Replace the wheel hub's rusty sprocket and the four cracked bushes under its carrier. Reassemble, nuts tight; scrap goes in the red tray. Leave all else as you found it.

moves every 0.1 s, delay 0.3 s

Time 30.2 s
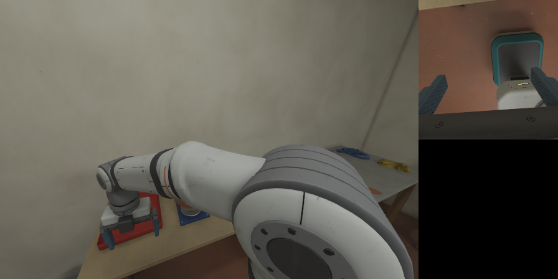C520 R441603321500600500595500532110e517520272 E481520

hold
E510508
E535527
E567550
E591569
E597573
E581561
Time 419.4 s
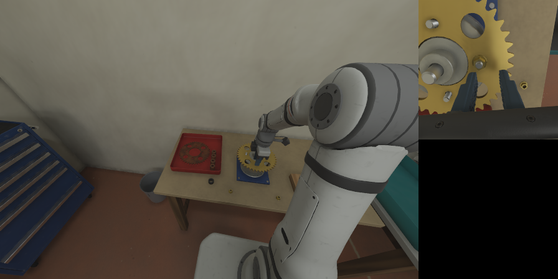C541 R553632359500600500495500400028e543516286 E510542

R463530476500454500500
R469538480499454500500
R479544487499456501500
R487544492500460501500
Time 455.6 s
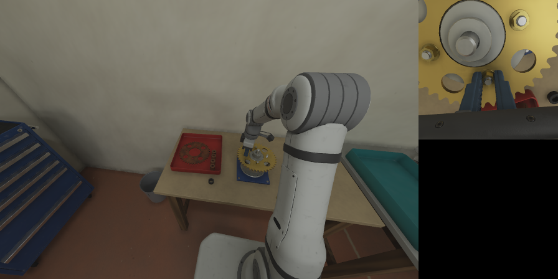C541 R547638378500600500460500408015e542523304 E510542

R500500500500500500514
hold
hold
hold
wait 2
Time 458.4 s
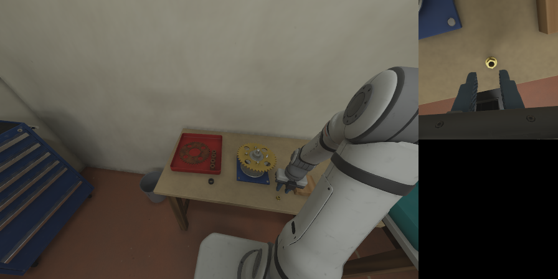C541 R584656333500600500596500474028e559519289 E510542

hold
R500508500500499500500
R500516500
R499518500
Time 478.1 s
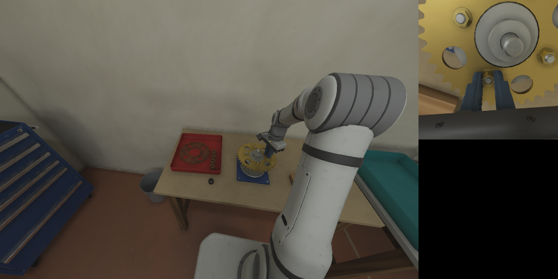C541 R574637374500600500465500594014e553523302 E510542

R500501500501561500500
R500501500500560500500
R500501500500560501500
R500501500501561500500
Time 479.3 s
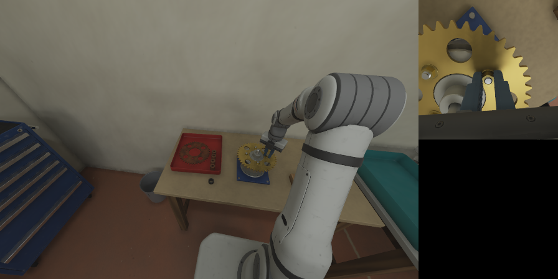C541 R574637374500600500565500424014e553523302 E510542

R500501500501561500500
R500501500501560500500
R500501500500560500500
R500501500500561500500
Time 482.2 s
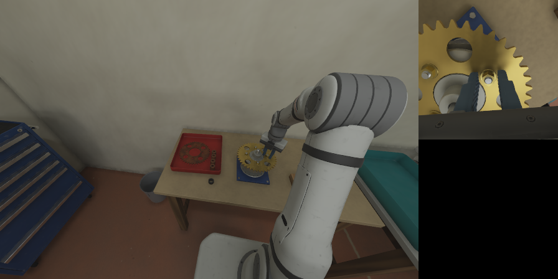C541 R574637374500600501580500440024e553523302 E510542

R500499500500440500500
R500500500500439499500
R500500499500439499500
R500500500500439500500
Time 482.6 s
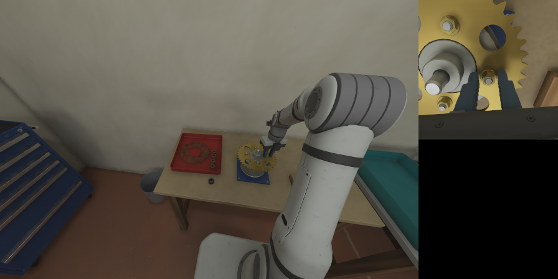C541 R574637374500600500597500525024e553523302 E510542

R500500500500439500500
R500500500500440500500
R500499500500440500500
R500500500500439500500
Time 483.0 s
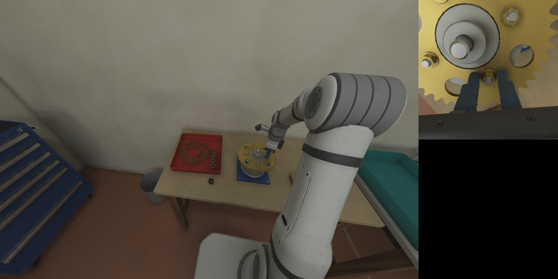C541 R574637374500600500540500591024e553523302 E510542

R500500500500443499500
R500500499500464499500
R500500500500487500500
R500500500
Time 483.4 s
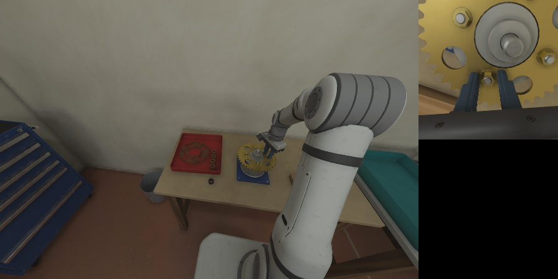C541 R574637374500600500454500589024e553523302 E510542

hold
R500499500500500500476
hold
R500500500500501500500
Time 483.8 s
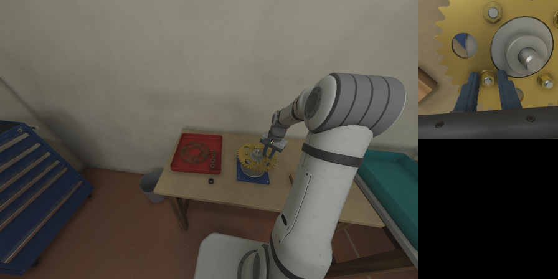C541 R574637374500600500428500570024e553523302 E510542

R500500499500504500500
R499500500500508500500
R499501500500518500500
R499501500500529500500
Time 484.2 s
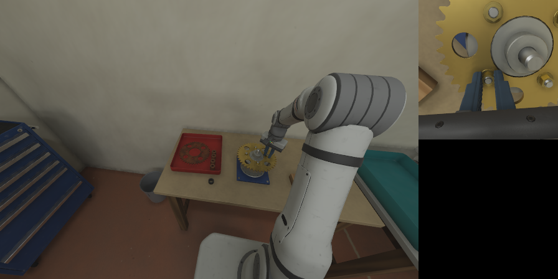C541 R574637374500600500429500570014e553523302 E510542

R499501500500544500500
R499501500500555500500
R499501500500560500500
R499501500500561500500
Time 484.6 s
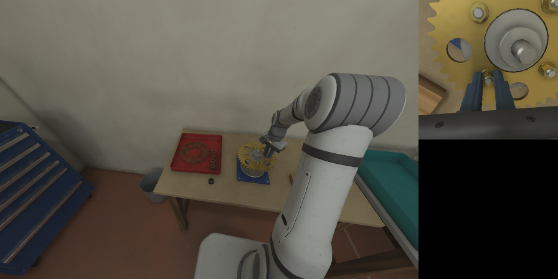C541 R574637374500600500449500586014e553523303 E510542

R499501500501561500500
R499501500501561501500
R499501500501561501500
R499501500500561501500
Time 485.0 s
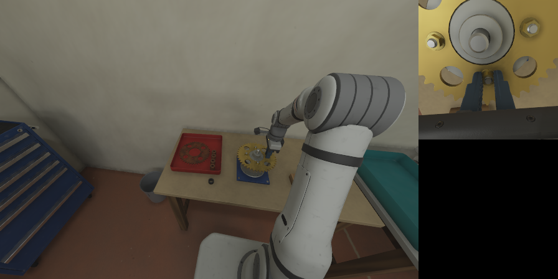C541 R574637374500600500530500595014e553523303 E510542

R500501500500561500500
R500501500500561500500
R500501500500561500500
R500501500501561500500
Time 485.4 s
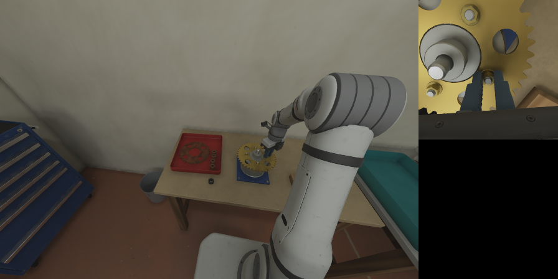C541 R574637374500600500593500536014e553523302 E510542

R500501500501561500500
R500501500501561501500
R500501500500561501500
R500501500500561500500
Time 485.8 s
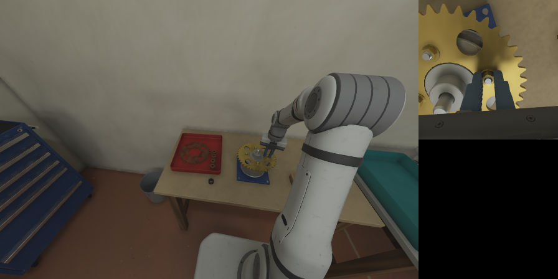C541 R574637374500600500586500450014e553523302 E510542

R500501500500561500500
R500501500500561500500
R500501500501561500500
R500501500501560500500
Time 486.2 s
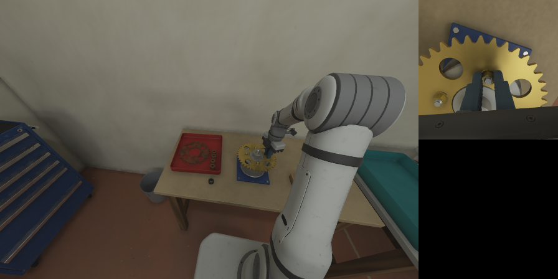C541 R574637374500600500514500401014e553523303 E510542

R500501500501560500500
R500501500500557500500
R500501500500536500500
R500501500500513500500
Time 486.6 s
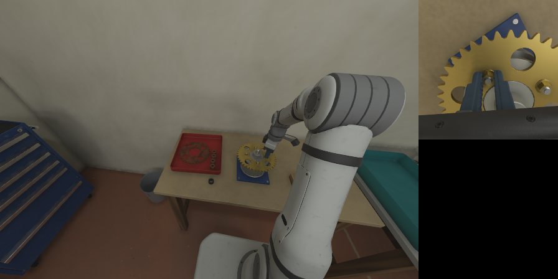C541 R574638374500600500432500427014e553524303 E510542

hold
hold
R500501500500499500510
hold
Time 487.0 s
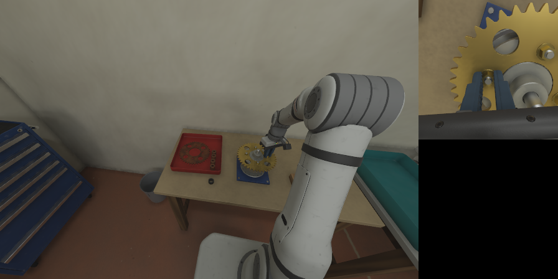C541 R574638374500600500404500473014e553524303 E510542

R500501500500497500500
R500501500500492500500
R500500499500482500500
R500499499500470500500
R500498500500456500500
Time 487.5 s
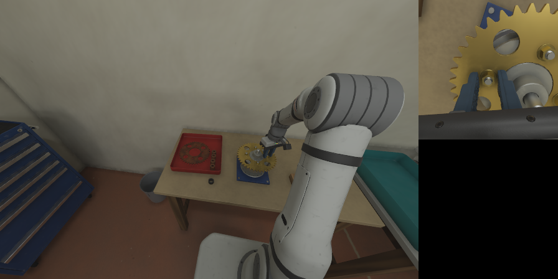C541 R574638374500600499405500470024e553524303 E510542

R500499501500445500500
R500500500500440500500
R500500500500440500500
R500499500500440500500
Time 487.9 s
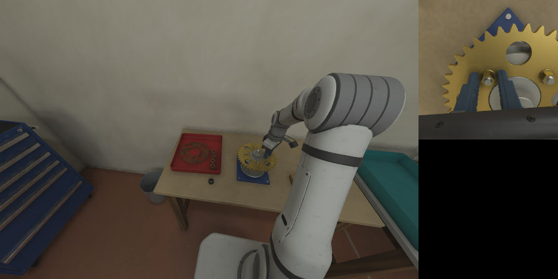C541 R574638374500600500432500427024e553524303 E510542

R500499500500439500500
R500500500500439500500
R500500500500439500500
R500500500500440500500
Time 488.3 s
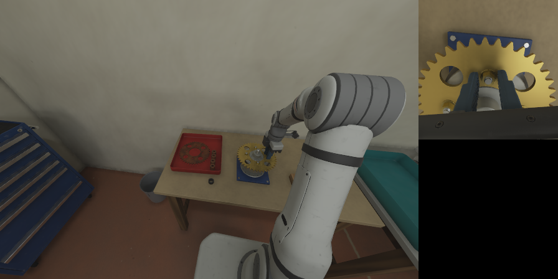C541 R574637374500600500514500401024e553523302 E510542

R500500500500440499500
R500500500500439499500
R500500500499439500500
R500500500499440500500
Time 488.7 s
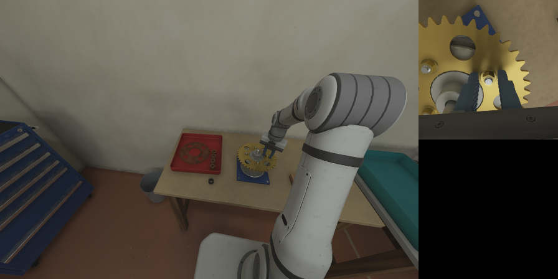C541 R574638374500600500580500440024e553523302 E510542

R500500500500440500500
R500500499500439500500
R500499499500439500500
R500500500500439499500
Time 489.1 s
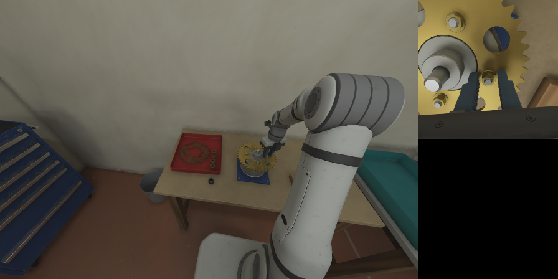C541 R574638374500600500593500536024e553524303 E510542

R500500500500439499500
R500500500500440500500
R500499500500440500500
R500500500500439500500
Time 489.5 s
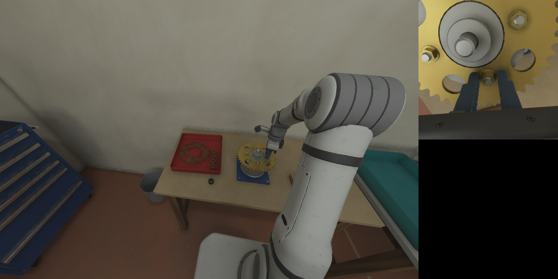C541 R574638374500600500530500595024e553523302 E510542

R500500500500443500500
R500500500500464500500
hold
hold
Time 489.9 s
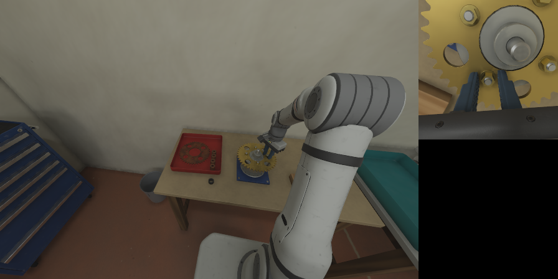C541 R574638374500600500445500583024e553523303 E510542

R500500500500500500500
hold
R500499500500500500476
R500499500500501500500
hold
R500500499500503500500
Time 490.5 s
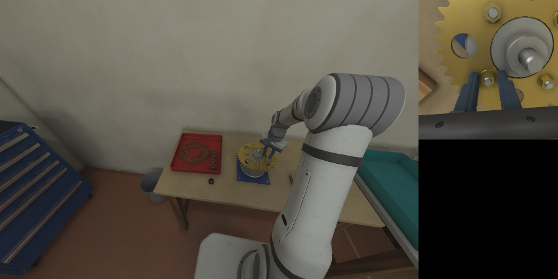C541 R574638374500600500428500570024e553524303 E510542

R500500499500507500500
R500500500500518500500
R500501500500530500500
R500501500500542500500
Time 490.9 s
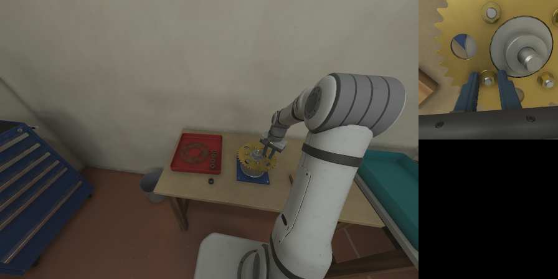C541 R574638374500600500431500572024e553523302 E510542

R500501500500550500500
R500501500500554500500
R500501500500556500500
R500501500500556500500
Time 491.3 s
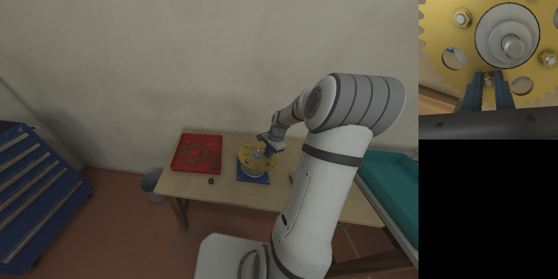C541 R574638374500600500464500593014e553524303 E510542

R500501500500555500500
R500501500501555500500
R500501499501556500500
R500501499500556500500
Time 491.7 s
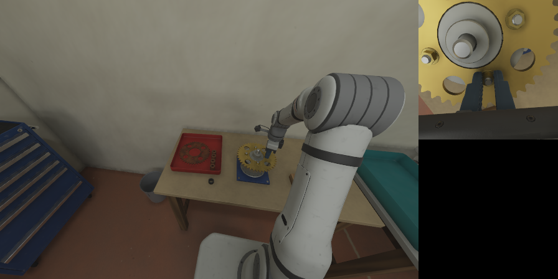C541 R574638374500600500552500585014e553524303 E510542

R500501499500556501500
R500501499500555501500
R500501499500555500500
R500501499500556500500
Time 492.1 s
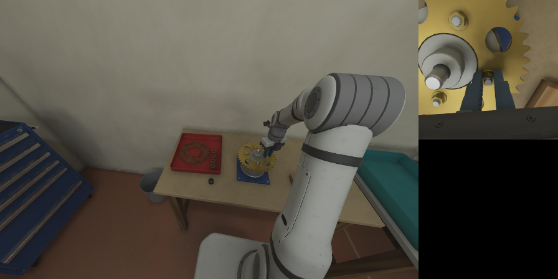C541 R574638374500600500598500520014e553523302 E510542

R499501499500556501500
R499501499500555501500
R499501499500555500500
R499501499500556500500
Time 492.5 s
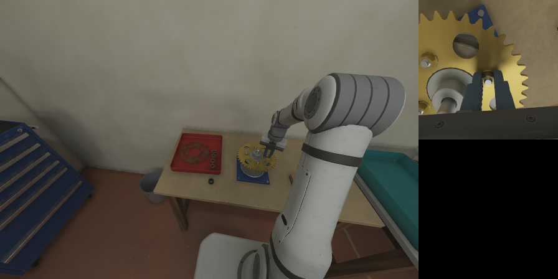C541 R574638374500600500581500442014e553524303 E510542

R499501500500556500500
R499501500501555501500
R499501500501555500500
R499501500500556500500
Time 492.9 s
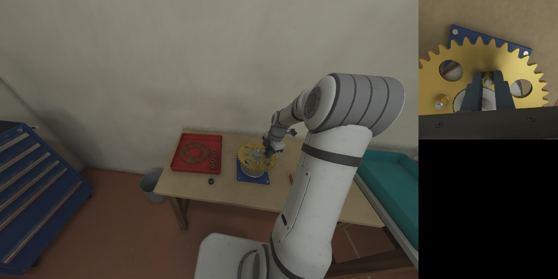C541 R575638374500600500512500401014e553524303 E510542

R499501500500554501500
R500500501500482500500
hold
hold
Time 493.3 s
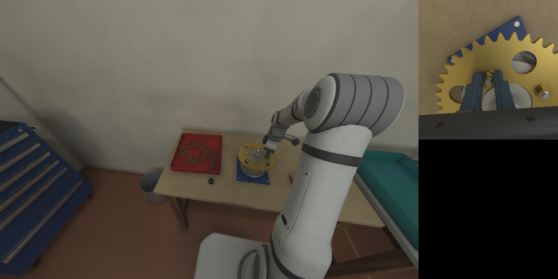C541 R574638374500600499437500422015e553524303 E510542

hold
hold
R501500500500499500522
hold
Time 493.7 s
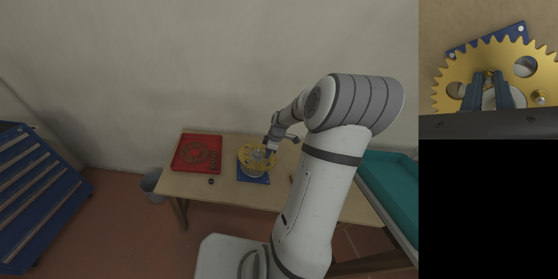C541 R574638374500600499458500409014e553524303 E510542

hold
hold
hold
hold
hold
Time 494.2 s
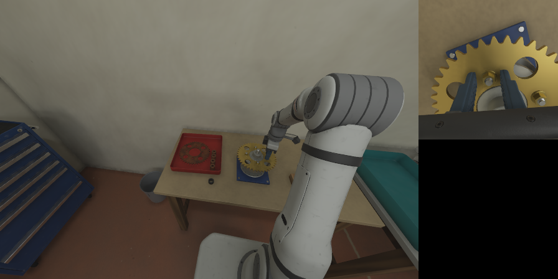C541 R575638374500600499459500409035e553524303 E510542

hold
R499488499500497500500
R498476499500492500500
R492464497501485500500
R484462496500478500500
R470472493500474500500
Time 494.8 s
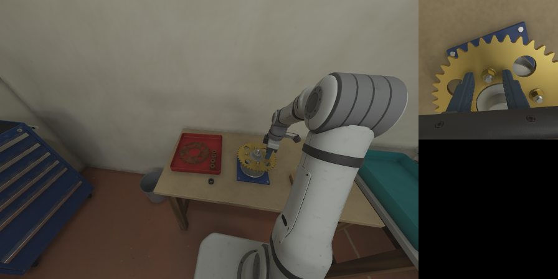C541 R574635374500600499462500408036e553523302 E510542

R458488489500473500500
R452504487500472500500
R450515487500470500500
R451523488499470500500
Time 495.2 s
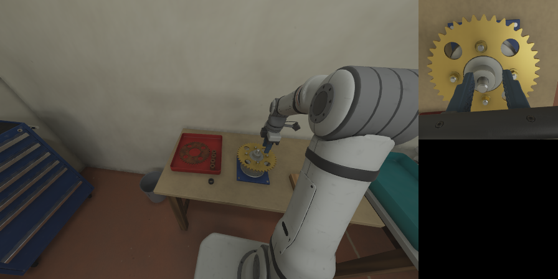C541 R565622372501600500494500400036e548519293 E510542

R452526488499470501500
R452527488500470501500
R452528488500470501500
R453528487500470500500
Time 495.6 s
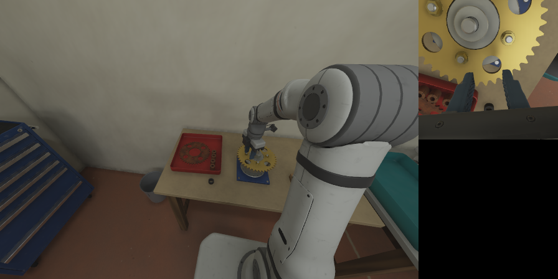C541 R544629366501600500537500407036e541517290 E510542

R453528488500470500500
R453528488500470501500
R453528488500470501500
R456529489500471501500
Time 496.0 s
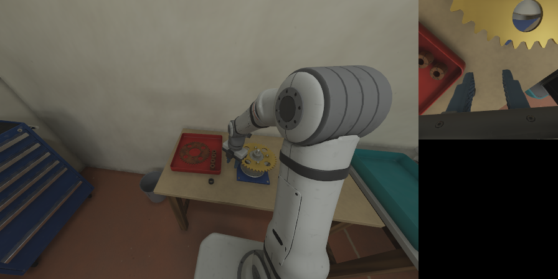C541 R524641361501600500574500433036e535518293 E510542

R462530490500474501500
R475528493500481501500
R488522497500488500500
R497512499500494500500
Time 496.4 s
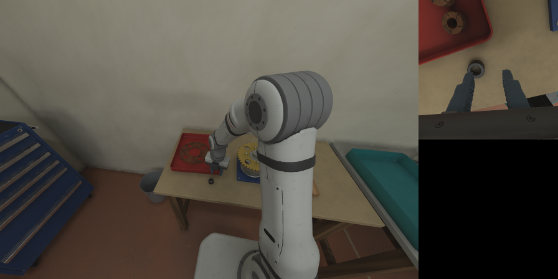C541 R504653356500600500596500471036e525522299 E510542

hold
hold
hold
R500506500500501500510
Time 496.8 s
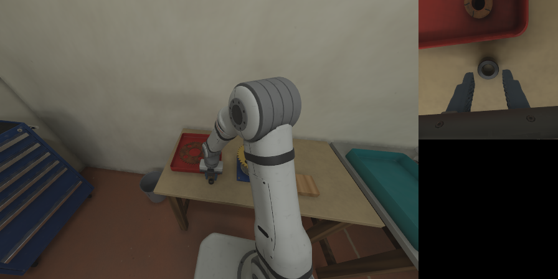C541 R500661355500600500599500487036e520526305 E510542

R500513501
R500516501
R500515501
R500513500
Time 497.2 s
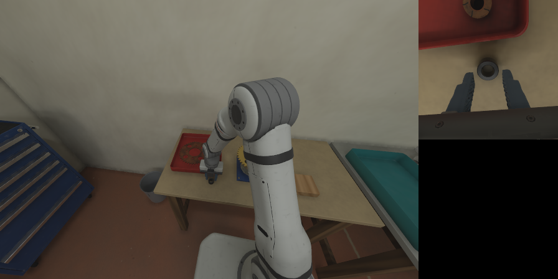C541 R500663355500600500599500486039e519527306 E510542

R500510500
R500505500
hold
hold
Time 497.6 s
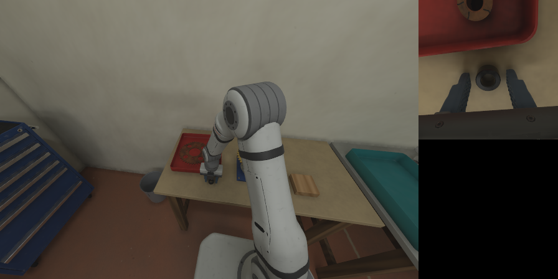C541 R500669355500600500599500486046e518530311 E510542

R500500500500500500460
R500500500500500500460
R500499500500500500460
R500499500500500500460
R500500500500500500465
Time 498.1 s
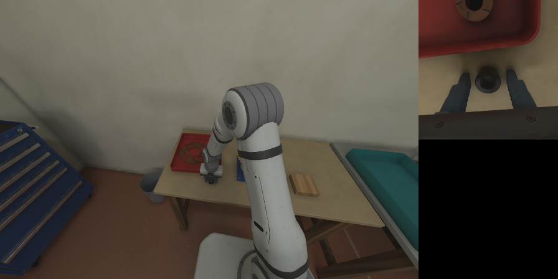C541 R500670355500600500599500486046e517531312 E510542

hold
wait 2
R500489500
R502477501
R508463502
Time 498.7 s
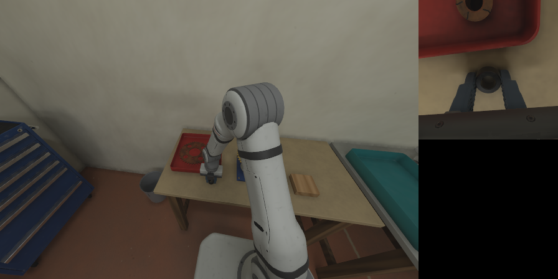C541 R500670355500600500599500486031e517531312 E510542

R515456505
R524455508
R532458510
R538463513
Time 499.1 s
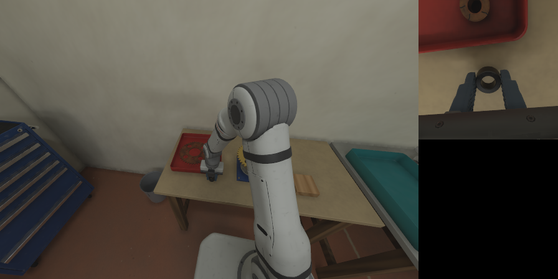C541 R500663355500600500599500486031e520526306 E510542

R542468514
R545473515
R546476516
R547477516
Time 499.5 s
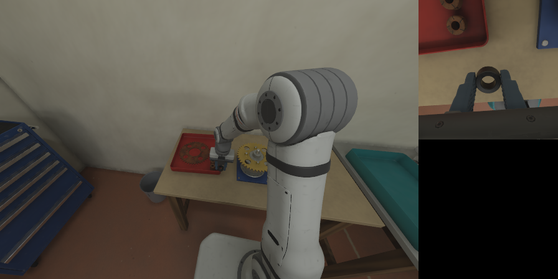C541 R514643360499600500599501486031e530519295 E510542

R547477516
R548477516
R547478516
R544482515
